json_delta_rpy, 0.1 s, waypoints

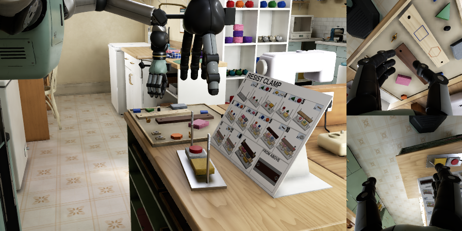R 455 -370 343, 0 0 -100, 0 100 0, 126, tips 0 -75 145, 23 74 147, 0 74 147, -23 74 147. L 471 429 136, -1 -1 -100, 58 81 -1, 39, tips 0 29 145, 23 -27 147, 0 -28 147, -23 -27 147. Base. Camera 290 -1003 461, 16 95 -28, 99 -17 0

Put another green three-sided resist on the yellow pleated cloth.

{"right": {"position": {"x": 0.2, "y": -0.3, "z": -0.2}, "rotation": {"roll": 0.0, "pitch": -0.1, "yaw": 0.0}, "thumb": {"thumb_x": 0.0, "thumb_y": 0.1, "thumb_z": 0.0}, "index": {"index_x": 0.0, "index_y": -0.1, "index_z": 0.0}, "middle": {"middle_x": 0.0, "middle_y": -0.1, "middle_z": 0.0}, "ring": {"ring_x": 0.0, "ring_y": -0.1, "ring_z": 0.0}}, "left": {"position": {"x": -4.0, "y": 33.2, "z": -5.4}, "rotation": {"roll": 0.3, "pitch": -0.2, "yaw": 6.3}, "grip": 0.30, "thumb": {"thumb_x": 0.0, "thumb_y": 0.7, "thumb_z": 0.0}, "index": {"index_x": 0.0, "index_y": -0.4, "index_z": -0.1}, "middle": {"middle_x": 0.0, "middle_y": 0.4, "middle_z": -0.1}, "ring": {"ring_x": 0.0, "ring_y": -0.7, "ring_z": -0.2}}, "base": {"forward": 0.3, "left": 0.4, "turn_left": 0.0}}
